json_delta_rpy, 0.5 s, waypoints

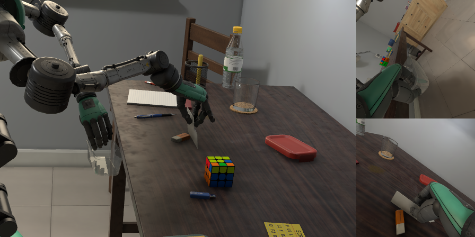R 615 -297 815, 20 11 -97, 98 -10 19, 0, tips 15 36 124, 21 50 125, 4 49 126, -12 46 121, -28 89 109. L 384 -151 694, 27 -21 -94, 16 97 -17, 0, tips 15 -37 124, 20 -51 125, 4 -51 124, -12 -50 121, -29 -51 110. Camera -54 -1638 1343, 40 85 -33, 92 -39 9

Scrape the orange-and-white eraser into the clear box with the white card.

{"right": {"position": {"x": -72.5, "y": 15.7, "z": 0.0}, "rotation": {"roll": 0.9, "pitch": 3.8, "yaw": -0.1}, "thumb": {"thumb_x": -0.6, "thumb_y": 9.3, "thumb_z": -3.0}, "index": {"index_x": -0.7, "index_y": -7.9, "index_z": -3.3}, "middle": {"middle_x": 0.2, "middle_y": -2.8, "middle_z": -2.0}, "ring": {"ring_x": 0.1, "ring_y": -0.9, "ring_z": -0.8}, "little": {"little_x": 0.1, "little_y": 1.4, "little_z": -0.8}}, "left": {"position": {"x": 0.0, "y": 0.1, "z": 0.2}, "rotation": {"roll": -0.1, "pitch": 0.0, "yaw": 0.0}, "thumb": {"thumb_x": -3.6, "thumb_y": -14.1, "thumb_z": -5.6}, "index": {"index_x": 0.0, "index_y": 4.0, "index_z": -1.0}, "middle": {"middle_x": 0.0, "middle_y": 1.0, "middle_z": -1.0}, "ring": {"ring_x": 0.2, "ring_y": 1.5, "ring_z": -0.8}, "little": {"little_x": 0.9, "little_y": 1.2, "little_z": -0.6}}}
